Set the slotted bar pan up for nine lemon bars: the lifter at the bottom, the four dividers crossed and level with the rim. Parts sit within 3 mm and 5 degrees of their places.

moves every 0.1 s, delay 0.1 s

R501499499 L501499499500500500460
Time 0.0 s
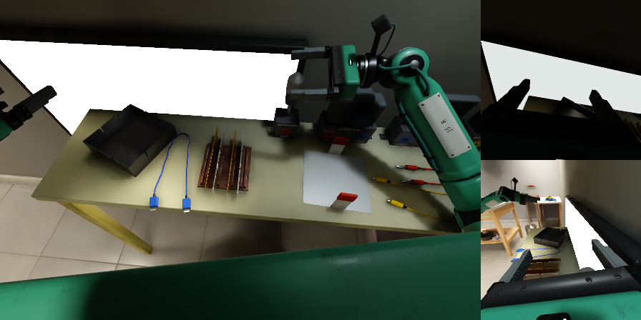C556 R526574357402515513511485598110e630612286 L391571341512519598599495489110e344585207

L507501499500502501460
L518503500499505501460
L532507501499508502460
L545509502499511503460
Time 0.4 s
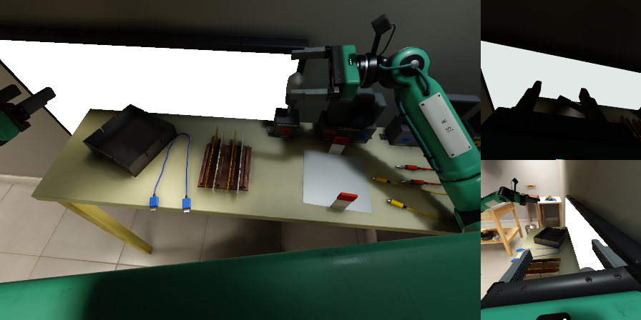C556 R527574357402515513511485598110e630612286 L398573342517520596598497483049e343582210

L546509501498512503500
L535507499498509502500
L526506498499507502500
L523505498499507502500
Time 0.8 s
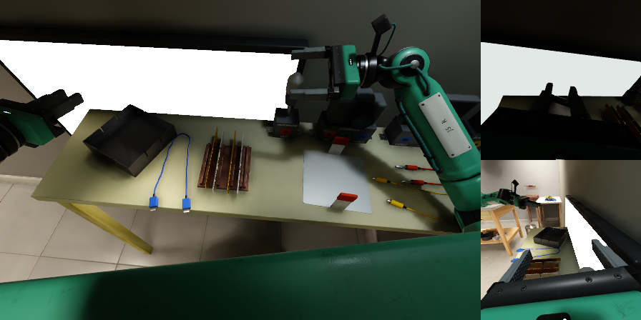C556 R527574357402515513511485598110e630612286 L414576342530523593595500470030e339571219

L524504498499507502500
L529506498499508502500e503521520
L538509497499510502500e508543525
L545510496498512502500e511542532
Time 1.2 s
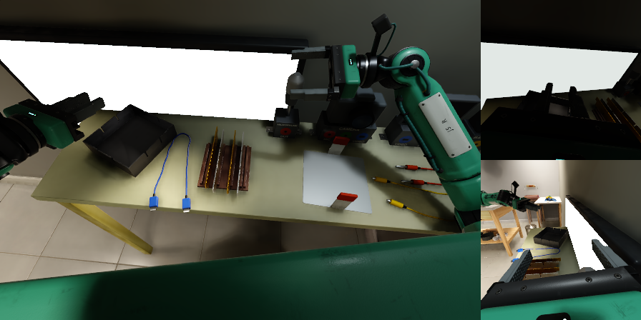C556 R527574357402515513511485598110e630612286 L426579342540525588591502459030e340577228

R500499499 L551510495498514503500e513534538
L556512494498515504500
L558512492497516504500
L557511490497516504500
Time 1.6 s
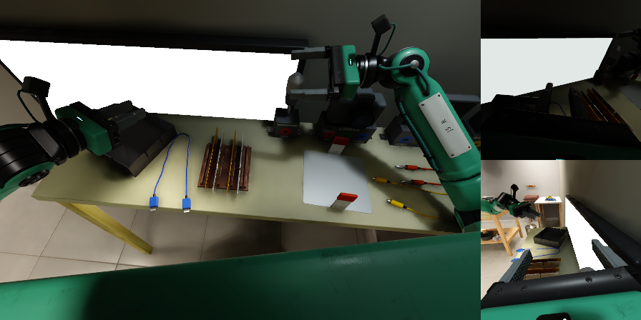C556 R526574357402515513511485598110e630612286 L449585340556531577580505440030e346591245

L555511489498515504500
L556512488498515504500e527526544
L555511487497516504500e529523544
L555510486497516504500e526509546
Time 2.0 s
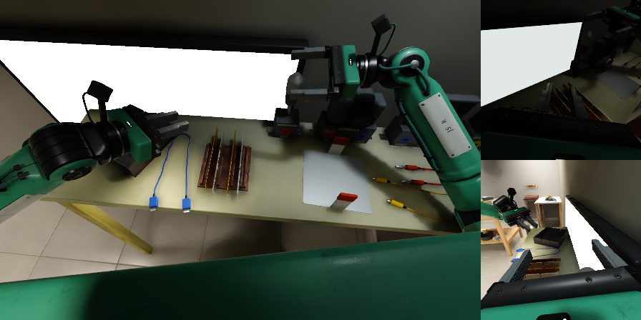C556 R526574357402515513511485598110e630612286 L473590335569537562564507424030e356602263

L555510485498515504500e522495548
L553510484498515503500e522487547
L553510483497515503500e525486548
L552509482497515504500e527478550
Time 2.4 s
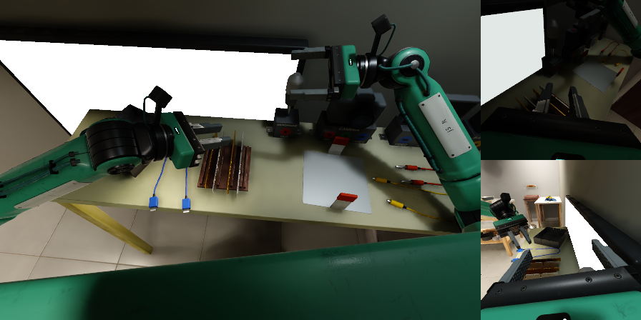C556 R526574357402515513511485598110e630612286 L496594329579543544546507411030e367599283

L553509481497516504500e529470551
L552509481498516504500e531463550
L551509480498515504500e535458549
L550508479498515503500e540454546
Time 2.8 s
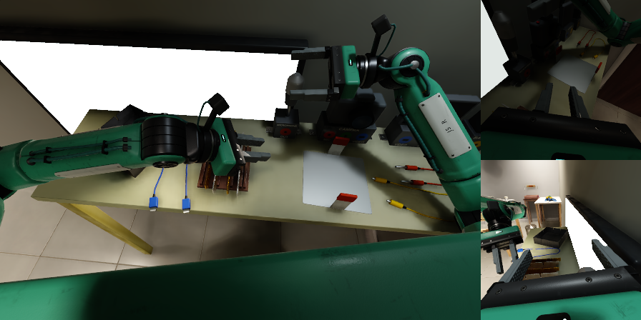C556 R526574357402515513511485598110e630612285 L519599321584549524524506403030e381585305

L549508478497515503500e545447543
L549507477497515504500e552440540
L550507477498514504500e560435535
Re499502502 L547507477498514503500e564434526
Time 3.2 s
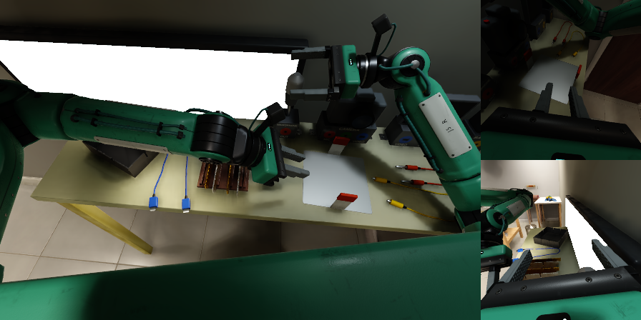C556 R526574357402515513511485598110e629612286 L540602312584554503502503400030e403561322

L541506480498512503500e563435516
L532503484498510502500e556439507
L523502488499507502500e546451501
L514501492500504501500e532467498
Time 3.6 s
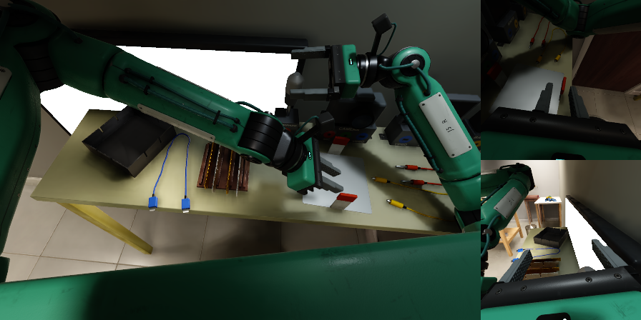C556 R526574357402514513511485598110e629612285 L555606305581557489487500401030e426537326

L506501495500502500500e517483498
Le506493499
Le501499500
hold
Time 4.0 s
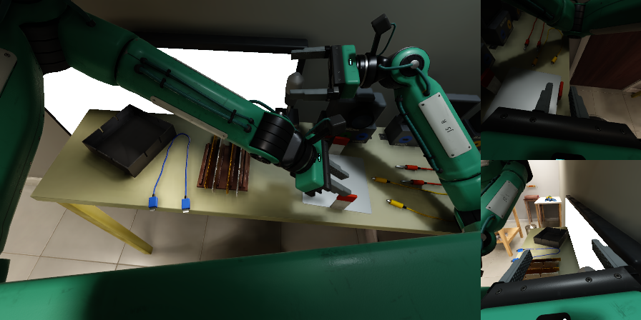C556 R526574357402515513511485598110e629612286 L556606304581557488485500401030e430534326

hold
hold
hold
L498498497
hold
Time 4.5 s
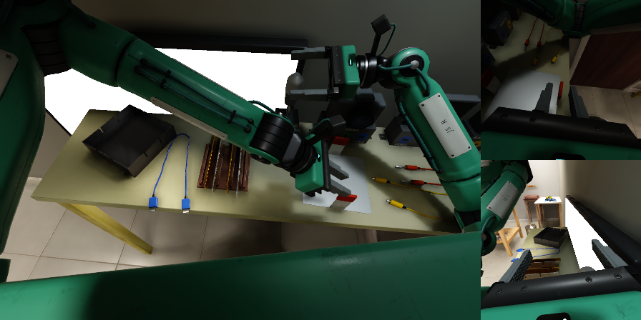C556 R526574357402514513511485598110e629612285 L556606304581557488485500401030e429534326

hold
hold
L505505497
L509512496500501500500
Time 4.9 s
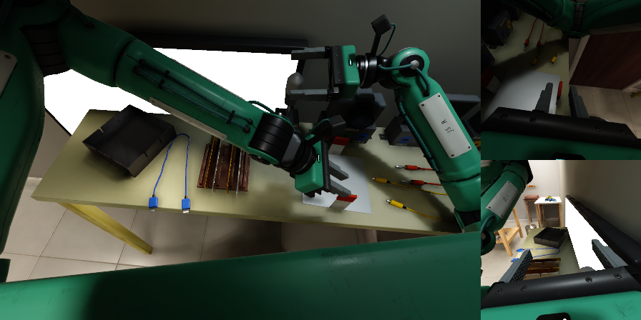C556 R526574357402515513511485598110e629612286 L557606304581557488485500401030e430536326

L512516495e515516503
L513518495500501500500e516519503
L510517496500501500500e511519503
L507515498e509513502
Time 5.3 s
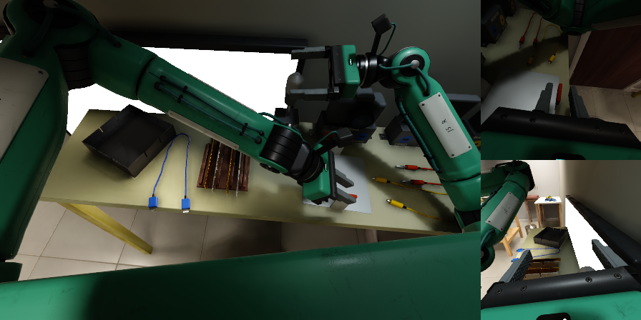C556 R526575357402514513511485598110e629612285 L562614302581557486483500401030e435544328

L504514498e508509501
L502511498e507506500
L501506498
hold
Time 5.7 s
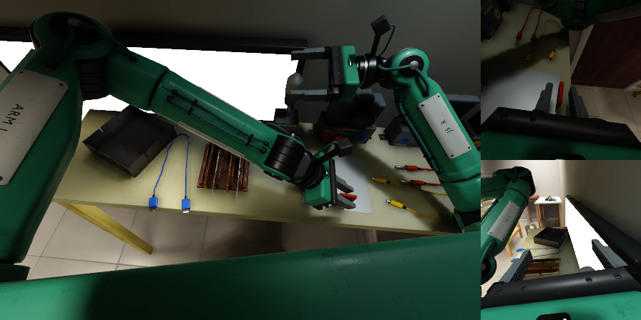C556 R526574357402514513511485598110e629612286 L564618302581557486483500401030e437547328

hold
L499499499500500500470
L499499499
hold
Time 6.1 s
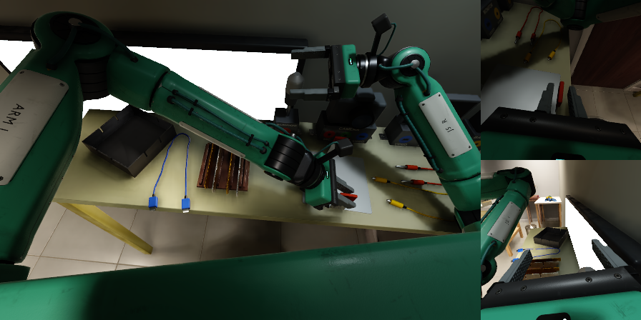C556 R526574357402515513511485598110e629612286 L564618302581557486483500401007e437547328

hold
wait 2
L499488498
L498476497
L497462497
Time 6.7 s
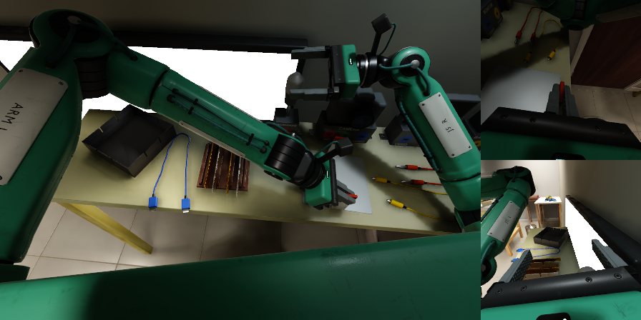C556 R526574357402515513511485598110e629612285 L564616302581558486483499401007e438541327

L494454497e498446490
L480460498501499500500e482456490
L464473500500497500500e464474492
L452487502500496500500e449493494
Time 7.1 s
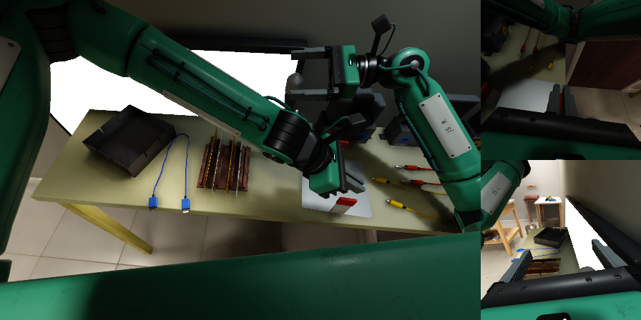C556 R526574357402514513511485598110e629612286 L558600302581558487484500401000e429526324

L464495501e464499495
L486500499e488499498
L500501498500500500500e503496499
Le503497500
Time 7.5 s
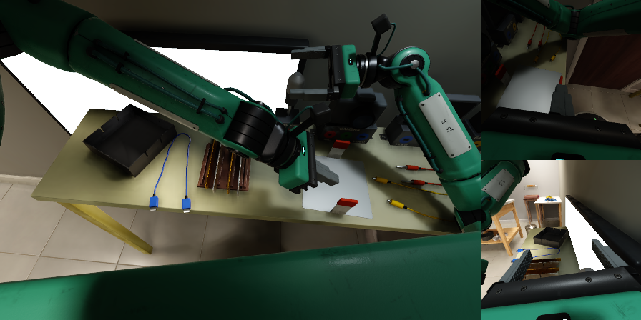C556 R526574357402515513511485598110e630612285 L547597302581558490487500401000e420526323

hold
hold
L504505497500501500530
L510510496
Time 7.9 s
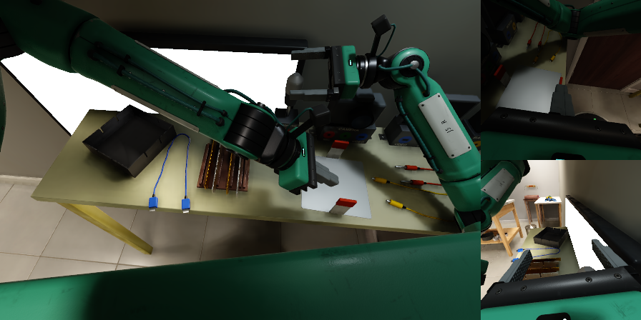C556 R526574357402515513511485598110e629612285 L547598302581558490488500401000e421527323

L515515495500502500500
R500499499 L516516495500502499500
L513513495501502499500
L508508497
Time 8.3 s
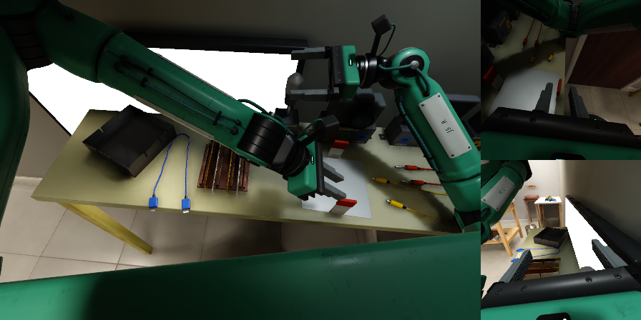C556 R526574357402514513511485598110e629612285 L553605301581557487485500401030e427535326

L503504498500501500500
hold
hold
hold
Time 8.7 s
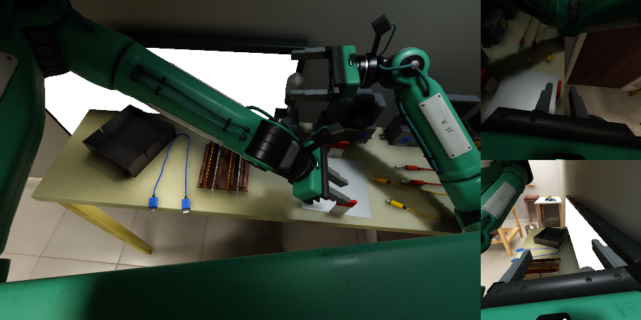C556 R526574357402514513511485598110e629612285 L555606300581557486483500401030e429535326

L504505498
L510511497
L513515496
L513516497
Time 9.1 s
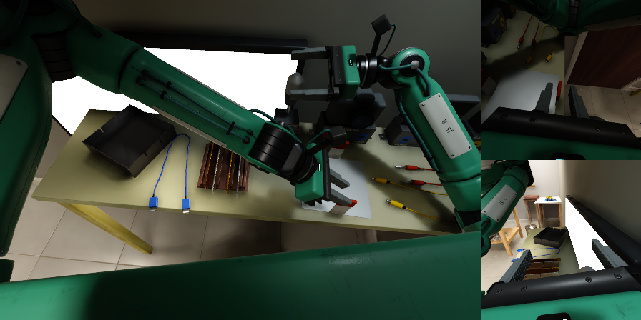C556 R526574357402515513511485598110e629612285 L558610300581557486483500401030e432541327

L510516497
L506515497
L503513498e503520501
L502511498e501515501
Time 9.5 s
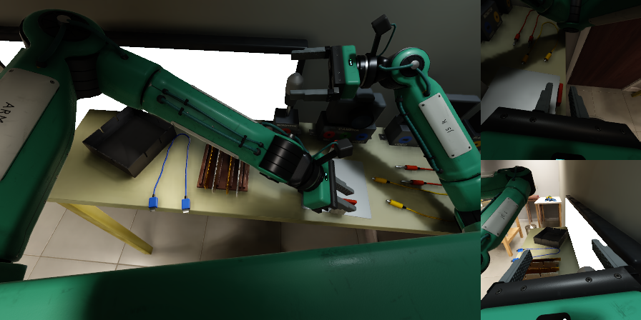C556 R526574357402515513511485598110e629612285 L562617299581557486483500401030e435550328

L501506499
hold
hold
L499499499501500500470
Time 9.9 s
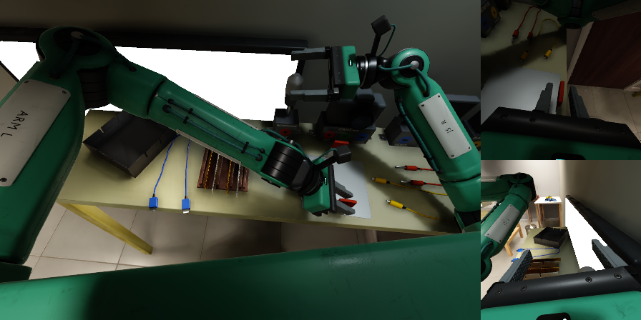C556 R526575357402514513511485598110e629612285 L563619299581557487484500401030e435552328

hold
hold
hold
hold
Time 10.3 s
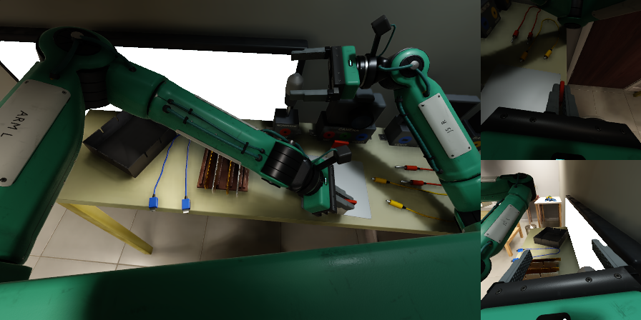C556 R526575357402514513511485598110e629612285 L563619299581557487483500401007e435552328

hold
L499488498
L498476497
L497462497
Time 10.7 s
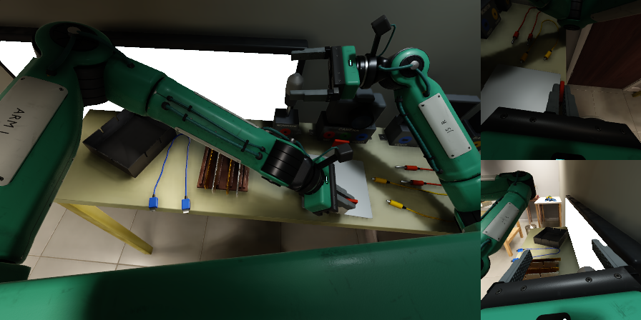C556 R526575357402514513511485598110e629612285 L563615299581558487484500401007e435547328

L494455497500499500500e495453494
L480460500501498500500e479462493
L464471502501498499500
L451484505500497499500
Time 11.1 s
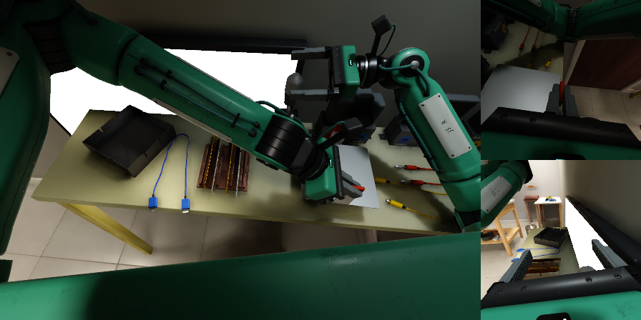C556 R526574357402514513511485598110e629612285 L554599299581558489486501401007e426531325

L447495505500496500500
L445499506500495500500e441504487
L445500507500495500500e443503482
L445500509500493500500e445499477
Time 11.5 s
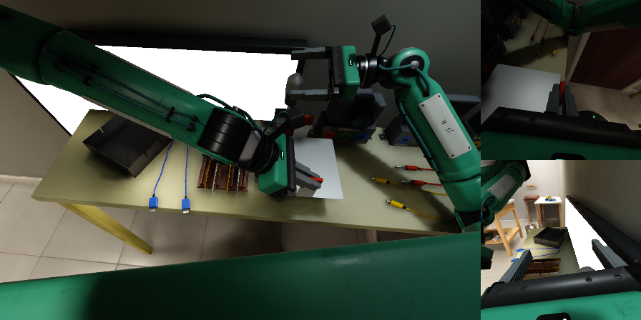C556 R526574357402514513511485598110e629612285 L532598302582558494493500400007e402531319

L446500510500491500500
L445500512500489500500
L445500515500488500500
L446500518499486501500
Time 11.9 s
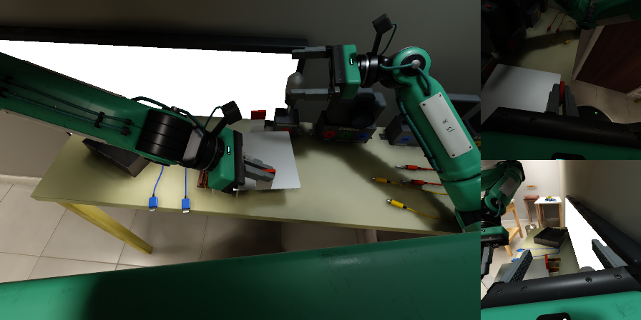C556 R527574357402514513511485598110e630612285 L509597308582557507509499400007e378531306

L447500519499485501500e452503459
L448500520499483501500
L449501521498482501500
L450501522498481501500
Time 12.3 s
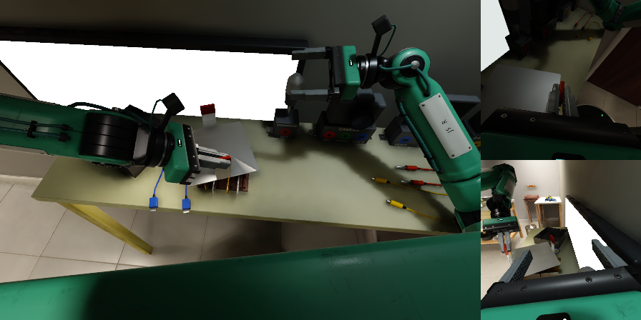C556 R527575357402515513511485598110e630612285 L487598316577559524533496406007e359534288

L451500523499481501500
L451499522499482501500
L451499522498481500500
L450499522498481501500
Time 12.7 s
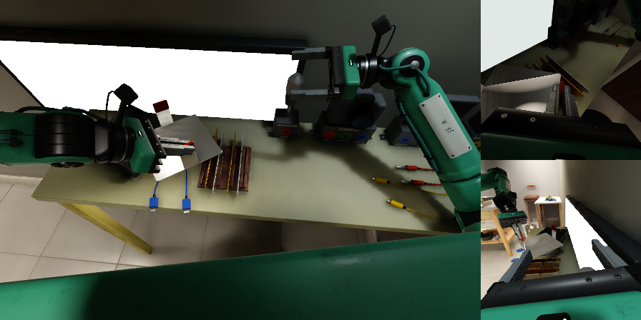C556 R527574357402515513511485598110e630612285 L466598326567560543557493418007e347537269

L450499521499481501500
L450498521499481501500
L452499520498482501500
L458498518499484501500
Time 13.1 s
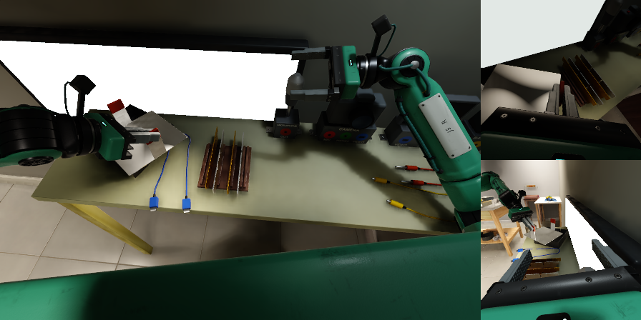C556 R527574357402515513511485598110e630612286 L446598335553562557577492437007e341541254

L464498515499486501500
L474498510499490501500
L483498506500494501500
L491498503
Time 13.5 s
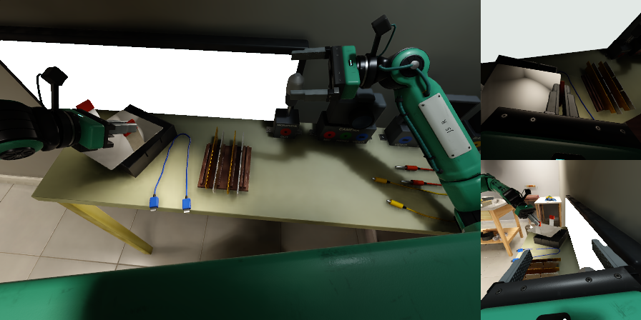C556 R527574357402515513511485598110e630612286 L434597341543564564586491450007e339544248

hold
hold
L501499499
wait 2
L501499499
L502499499
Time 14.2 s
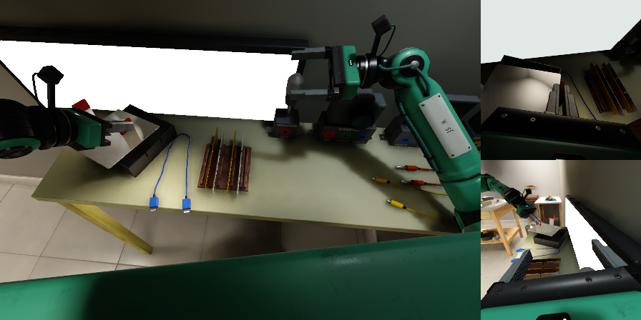C556 R527574357402515513511485598110e630612286 L433597341543564564586492451007e339544247

hold
hold
hold
L503500505
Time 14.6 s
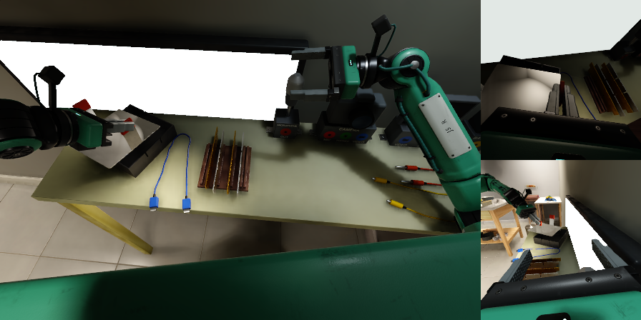C556 R527574357402515513511485598110e630612285 L433598341543564564586492450007e339544248

L506503510
L508505514
L508505515
L507503512
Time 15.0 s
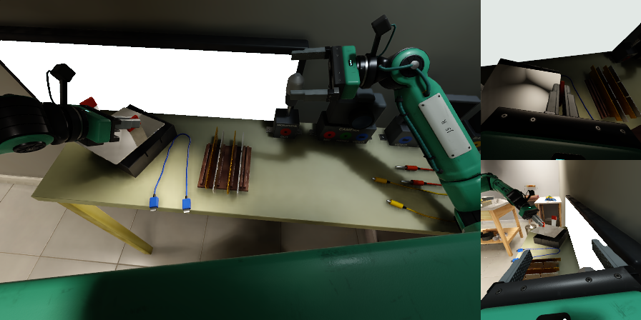C556 R527575357402515513511485598110e630612285 L436600347543564564586491450007e341542256

L505502509
L502505504
L500508500
L499509499
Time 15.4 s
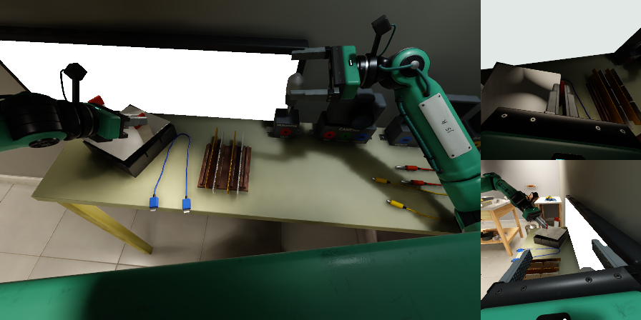C556 R527574357402515513511485598110e630612285 L437603349543564564586491450007e342543259

L500507499500500501500
L500503501
L499501503
L499502502
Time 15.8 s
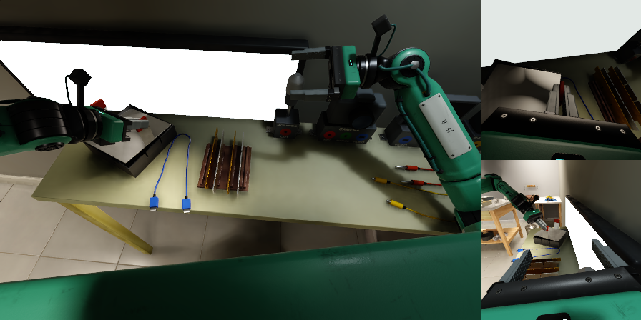C556 R527574357402515513511485598110e630612285 L437605350543564564586492450007e343544260

L500505500
L500510497503500501500
L500515496505500502500
L500520494507500502500
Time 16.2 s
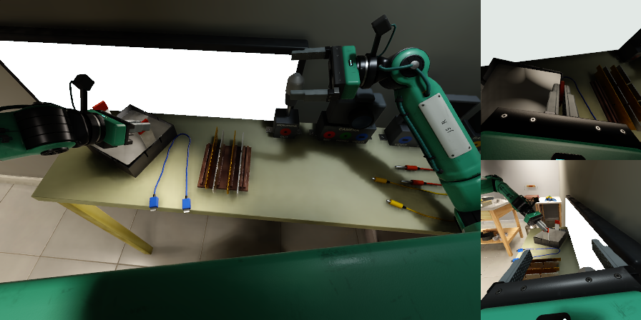C556 R527575357402515513511485598110e630612286 L437609350542562566586494450007e342547261

L500522494507499502500
L500518495506499502500
L501512496504500501500
L501506497
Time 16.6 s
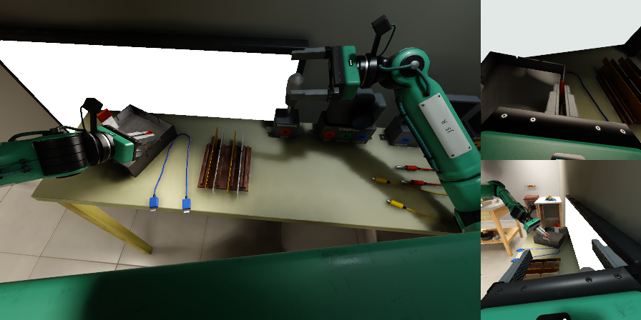C556 R527574357402515513511485598110e630612285 L438617348541557571587500450007e342555260

hold
hold
L500499499
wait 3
L500499499500500500521
hold
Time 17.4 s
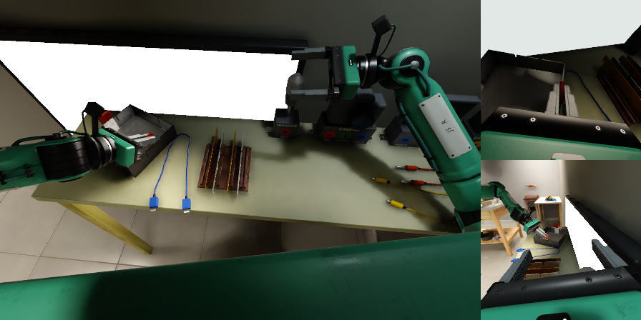C556 R527575357402515513511485598110e630612285 L438618348541557571586500450007e342556260

hold
hold
hold
L499492497
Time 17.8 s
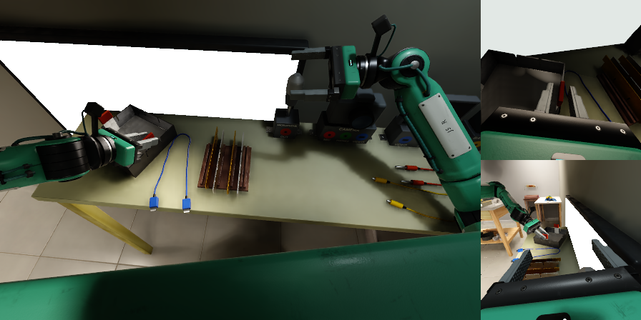C556 R527574357402515513511485598110e630612285 L438618348541557571586500450028e342556260

L497483494
L496472490
L498464487500499500500
L512469490499495500500
